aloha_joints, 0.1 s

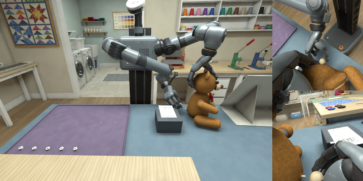R joints 97 -2 -96 93 -147 75 -12, 380 279 50, 22 66 -72, 95 -32 -1, 22, tips 17 28 123, 25 66 125, 6 66 124, -14 43 56. L joints -34 113 43 118 123 -83 -69, 412 374 221, 6 44 -90, 18 88 44, 96, tips 18 13 121, 29 -103 123, 6 -107 124, -17 -98 121. Torso joints 627. Base. Camera 1102 101 469, -90 -11 -42, -11 99 -2
[-0.601, 1.967, 0.748, 2.063, 2.154, -1.455, -1.209, 1.00, 0.018, 0.013, 0.121, 0.029, -0.103, 0.123, 0.006, -0.107, 0.124, -0.017, -0.098, 0.121, 1.698, -0.032, -1.667, 1.616, -2.569, 1.312, -0.213, 0.22, 0.017, 0.028, 0.123, 0.025, 0.066, 0.125, 0.006, 0.066, 0.124, -0.014, 0.043, 0.056, 0.627, 0.000, 0.000, 0.000]

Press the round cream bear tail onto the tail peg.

[-0.620, 1.981, 0.729, 2.047, 2.164, -1.433, -1.232, 0.90, 0.019, -0.035, 0.121, 0.026, -0.067, 0.125, 0.003, -0.081, 0.124, -0.017, -0.091, 0.122, 1.691, -0.034, -1.669, 1.600, -2.575, 1.294, -0.226, 0.07, 0.022, 0.060, 0.110, 0.023, 0.045, 0.118, 0.006, 0.050, 0.117, -0.013, 0.043, 0.056, 0.626, 0.000, 0.000, 0.000]
